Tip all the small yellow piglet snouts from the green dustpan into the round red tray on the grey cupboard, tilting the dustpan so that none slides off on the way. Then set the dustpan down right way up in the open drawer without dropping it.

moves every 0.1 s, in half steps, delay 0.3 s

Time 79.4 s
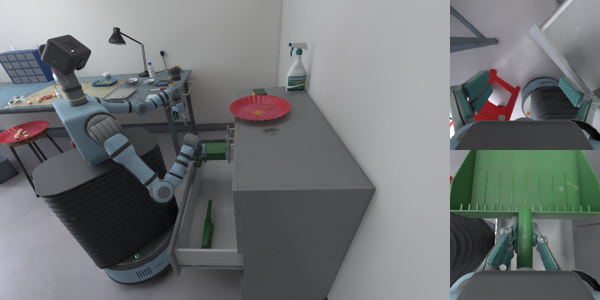C536 R458676477502585553600501495020e426656404 L413672582500600500567500425120e368622542

R498520501e501524502 L498522501e500522500
R498538501e500540500 L500540500e500540500
R500550500e498546497 L500552500e500548500
R500556500e495550496 L500558500e499550498
R500552500e496548498 L500554500e499548498
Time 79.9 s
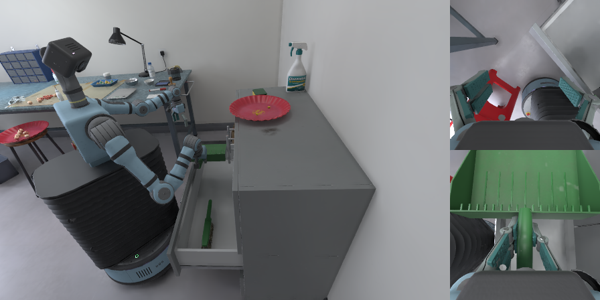C536 R458679477502585553600501495020e426658404 L413675582500600500567500425120e368624542

R500546500e499546498 L500548500e500546500
R500538500e503542498 L500538500e500544500
R500528500e507538500 L500528500e500542500
hold
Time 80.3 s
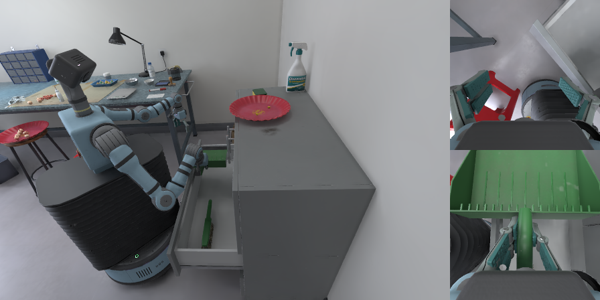C536 R458690477502585553600501495020e425668404 L413687582500600500567500425120e368634542

hold
hold
L499502498
hold
